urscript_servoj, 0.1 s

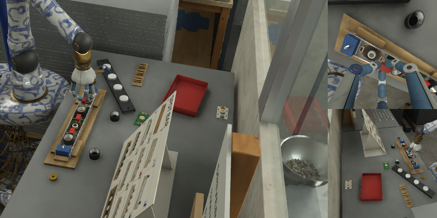R joints 42 -4 16 125 2 59 66, 340 -134 71, 1 0 -100, -6 -100 0, 12, tips 0 -11 145, 13 7 145, -13 7 144. Torso joints 408. Base. Camera 653 -1353 1110, 0 76 -65, 99 8 10
servoj([0.7384, -0.0749, 0.2794, 2.1802, 0.0262, 1.0248, 1.1583])
rq_move(234)
set_thumb([0.000, -0.011, 0.145])
set_index([0.013, 0.007, 0.145])
set_middle([-0.013, 0.007, 0.144])
set_torso([0.408])
set_base([0.000, 0.000, 0.0000])

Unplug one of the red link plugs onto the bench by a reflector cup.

servoj([0.7433, -0.0306, 0.2718, 2.1043, 0.0119, 1.0594, 1.1550])
rq_move(255)
set_thumb([0.000, 0.001, 0.138])
set_index([-0.002, -0.002, 0.135])
set_middle([0.000, 0.000, 0.136])
set_base([0.000, 0.000, 0.0001])
